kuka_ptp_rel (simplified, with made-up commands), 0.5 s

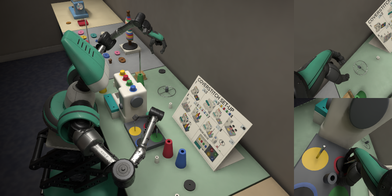R joints 91 56 -68 120 101 -68 -32, 459 -74 27, 1 0 -100, -1 100 0, 28, tips 16 18 107, 16 78 108, 7 45 63, -10 43 56, -22 42 51. L joints 142 59 -78 97 88 -97 38, 558 264 317, -1 0 -100, -100 0 1, 39, tips 15 -20 125, 24 -73 126, 6 -74 126, -10 -40 66, -21 -39 60. Torso joints 88. Base. Camera 305 -1005 1008, 11 77 -63, 99 -15 0

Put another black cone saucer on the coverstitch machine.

R: PTP_REL {A1 0.46, A2 -0.09, A3 0.44, A4 0.00, A5 0.45, A6 -0.56, A7 0.32}
R: GRIP(30.3)
R: SET_thumb({thumb_x 0.6, thumb_y -10.9, thumb_z 3.9})
R: SET_index({index_x -2.7, index_y 14.3, index_z 7.0})
